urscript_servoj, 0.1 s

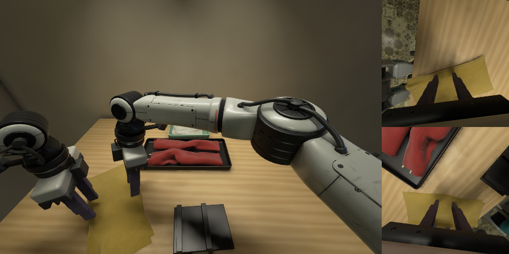R joints 96 -15 -96 58 107 -80 -48, 428 177 51, -9 16 -98, -87 -50 0, 41. L joints 85 70 -83 124 -88 90 166, 371 278 42, 2 -6 -100, 93 37 -1, 44. Torso joints 315. Base. Head 0 34. Camera 159 0 452, 82 0 -57, 0 -100 0
servoj([1.6815, -0.2556, -1.6794, 1.0206, 1.8736, -1.3902, -0.8425]) # right
rq_move(173) # right
servoj([1.4877, 1.2171, -1.4402, 2.1655, -1.5433, 1.5727, 2.8937]) # left
rq_move(167) # left
set_torso([0.315])
set_base([0.000, 0.000, 0.0000])
set_head([0.0002, 0.6013])

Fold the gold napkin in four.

servoj([1.6703, -0.2806, -1.6635, 0.9945, 1.8534, -1.4023, -0.8434]) # right
servoj([1.4903, 1.2209, -1.4366, 2.1716, -1.5422, 1.5792, 2.9359]) # left
set_torso([0.313])
set_base([0.000, 0.000, 0.0001])
set_head([0.0014, 0.6032])
